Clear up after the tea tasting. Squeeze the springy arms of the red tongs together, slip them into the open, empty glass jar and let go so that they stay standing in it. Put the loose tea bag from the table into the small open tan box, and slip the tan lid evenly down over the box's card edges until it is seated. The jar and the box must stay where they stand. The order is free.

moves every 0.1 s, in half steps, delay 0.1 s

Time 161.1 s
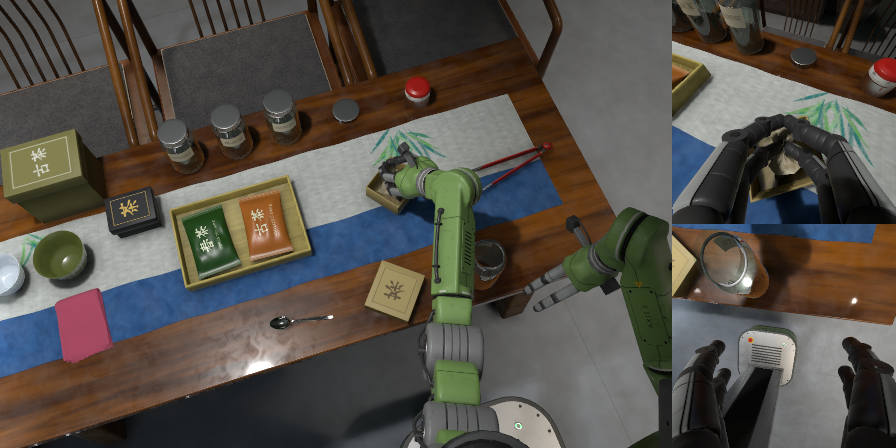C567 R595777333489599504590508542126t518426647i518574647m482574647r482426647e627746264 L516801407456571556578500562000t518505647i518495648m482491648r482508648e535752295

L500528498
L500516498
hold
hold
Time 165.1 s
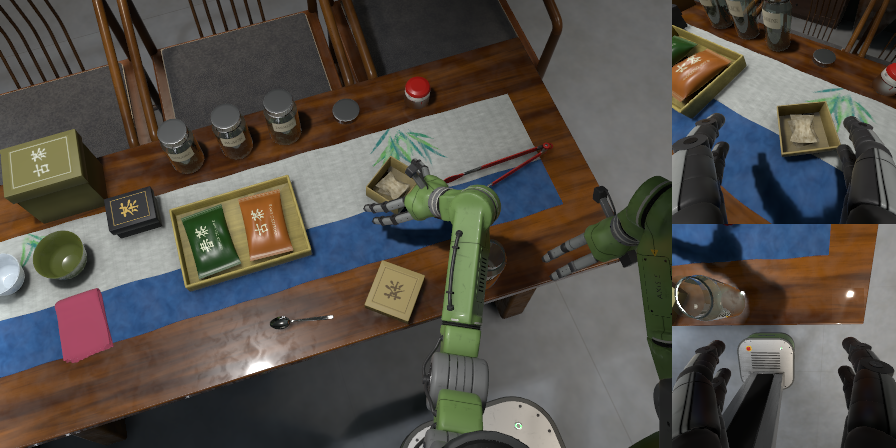C567 R605773344490599505595508529126t518426647i518574647m482574647r482426647e624742272 L518792387448570549569500573126t518574646i518426646m482426647r482574646e537759280

L498512404498478498500
L499514396498474498500
L499514394498474498500
L499514394498474498500
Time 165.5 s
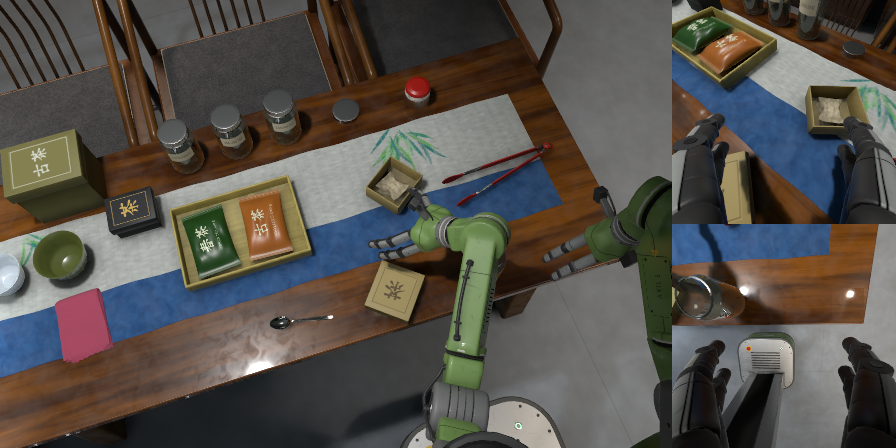C567 R605773344490599505595508529126t518426647i518574647m482574647r482426647e624742272 L518795367442571540556499583126t518574646i518426646m482426647r482574646e536764266

L498514400496474500500
L498512410496476500500
L499510426498482500500
L500508446498486500500
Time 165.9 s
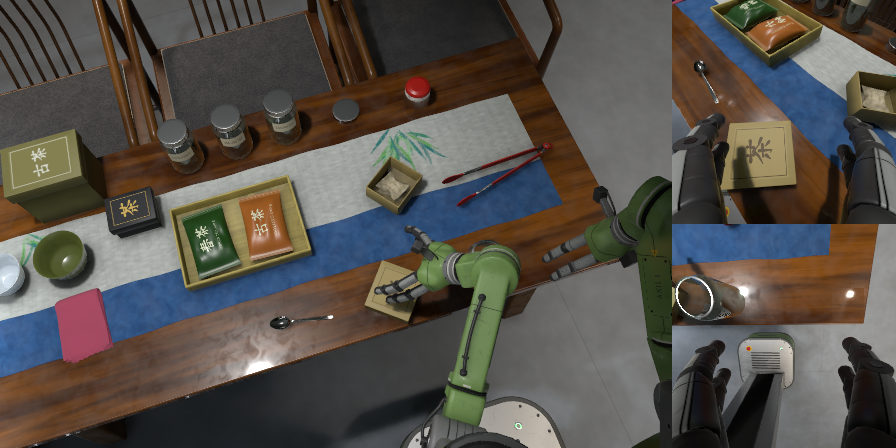C567 R605773344490599505595508529126t518426647i518574647m482574647r482426647e624742272 L518798346438572530542499591126t518574646i518426646m482426647r482574646e534765254

L499504468498490500500
L499502484
hold
hold
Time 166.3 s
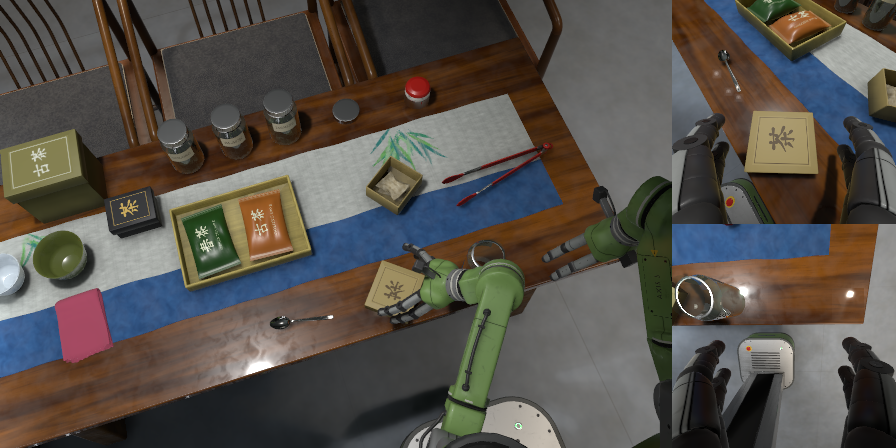C567 R605773344490599505595508529126t518426647i518574647m482574647r482426647e624742272 L518799340436573526537500593126t518574646i518426646m482426647r482574646e534766252

hold
L490516500
L480534501500500498500
L476548503
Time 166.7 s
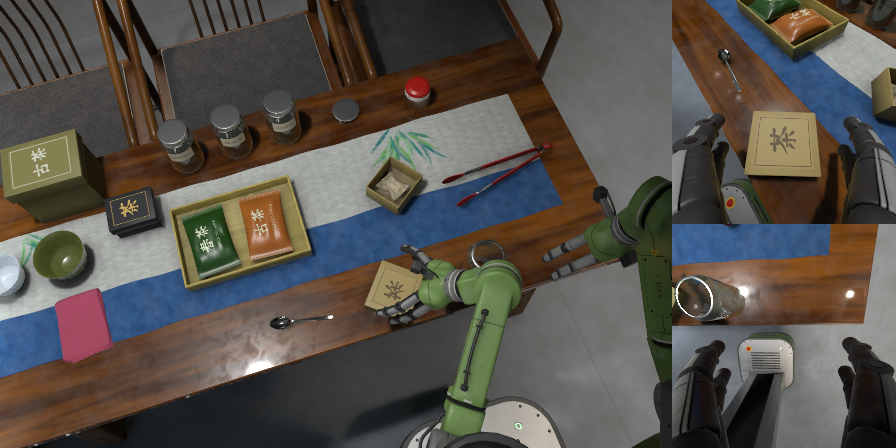C567 R605773344490599505595508529126t518426647i518574647m482574647r482426647e624742272 L517802340436573525537500593126t518574646i518426646m482426647r482574646e533766252

L478552505
L486546503
L494534498
L500516498500502500500
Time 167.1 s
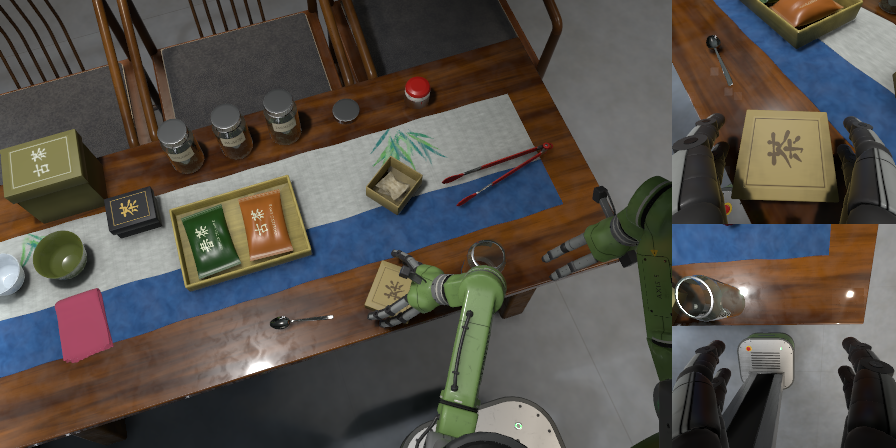C567 R605773344490599505595508529126t518426647i518574647m482574647r482426647e624742272 L513812342437573525537500593126t518574646i518426646m482426647r482574646e533768251

L500504498
hold
L500500498
Lt500497500i500503500m500503500r500497500
Lt500491500i500509500m500509500r500491500
Lt500488500i500512500m500512500r500488500
